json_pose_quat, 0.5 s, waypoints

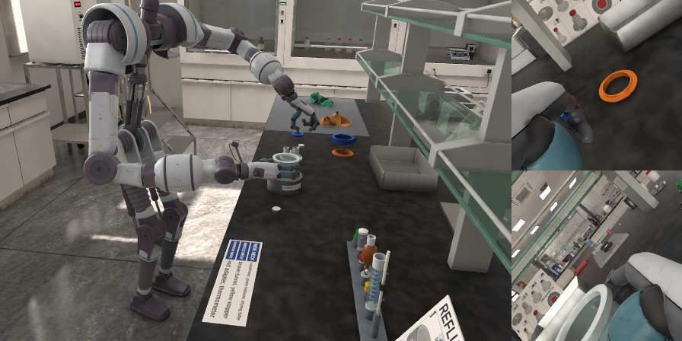R 661 -3 900, 34 93 -12, 94 -34 -1, 83, tips 21 3 153, 30 106 154, 6 107 155. L 575 510 888, -1 1 -100, -94 -35 0, 26, tips 24 -26 133, 25 -90 135, 8 -54 93. Base. Camera 1139 -1455 1512, -36 85 -39, 92 40 3
{"right": {"position": [0.661, -0.003, 0.900], "rotation": [0.383, -0.615, -0.427, -0.541], "gripper": 0.083, "thumb": [0.021, 0.003, 0.153], "index": [0.030, 0.106, 0.154], "middle": [0.006, 0.107, 0.155]}, "left": {"position": [0.575, 0.510, 0.888], "rotation": [0.000, -0.821, 0.572, 0.005], "gripper": 0.026, "thumb": [0.024, -0.026, 0.133], "index": [0.025, -0.090, 0.135], "middle": [0.008, -0.054, 0.093]}, "base": [0.000, 0.000, 0.000]}

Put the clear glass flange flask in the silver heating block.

{"right": {"position": [0.661, -0.004, 0.888], "rotation": [0.383, -0.616, -0.427, -0.541], "gripper": 0.068, "thumb": [0.024, 0.024, 0.153], "index": [0.030, 0.092, 0.154], "middle": [0.006, 0.098, 0.154]}, "left": {"thumb": [0.025, -0.026, 0.133], "index": [0.025, -0.090, 0.136]}}
